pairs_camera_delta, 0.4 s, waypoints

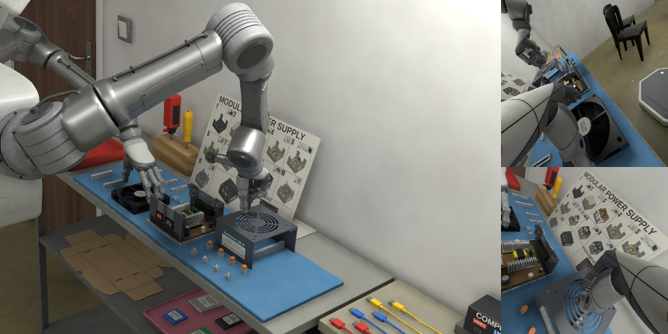R -9 101 1727, -9 91 41, 31 -36 88, 5, tips 16 35 134, 17 65 135, 7 47 80, -11 44 71. L -322 70 1939, -9 91 40, -66 -36 66, 104, tips 7 25 126, 25 -127 125, 7 -128 126, -11 -128 122. Base. Camera 922, 9 -91 -41

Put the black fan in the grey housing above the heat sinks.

R: position x=+0 y=-1 z=+0 rotation rx=-0.1 ry=+0.0 rz=+0.0 grip=+1 thumb thumb_x=+0 thumb_y=+0 thumb_z=+0 index index_x=+0 index_y=+0 index_z=+0 middle middle_x=+0 middle_y=+0 middle_z=+0 ring ring_x=+0 ring_y=+0 ring_z=-1 | L: position x=-1 y=+14 z=+7 rotation rx=-0.1 ry=+0.0 rz=+0.0 thumb thumb_x=+0 thumb_y=+2 thumb_z=+0 index index_x=+0 index_y=+0 index_z=+0 middle middle_x=+0 middle_y=+0 middle_z=+0 ring ring_x=+0 ring_y=+0 ring_z=-1 | base forward=+0 left=+0 turn_left=+0.0
